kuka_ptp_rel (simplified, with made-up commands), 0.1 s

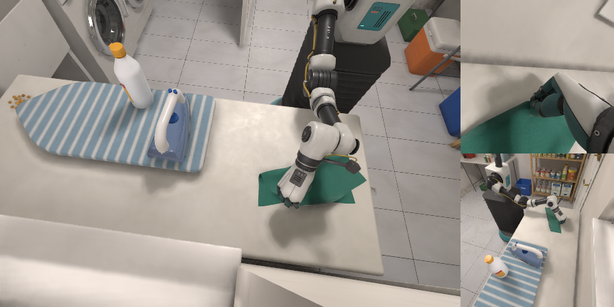R joints 66 -1 57 -11 -73 37, 762 -237 51, 16 21 -97, 84 -54 2, 0, tips 16 41 124, 22 52 126, 4 45 125, -12 47 122, -28 49 109. Torso joints 210. Camera 943 -436 709, -44 -3 -90, -13 99 3

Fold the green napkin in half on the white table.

PTP_REL {A1 -0.22, A2 0.66, A3 0.74, A4 -0.26, A5 -1.20, A6 -0.04}
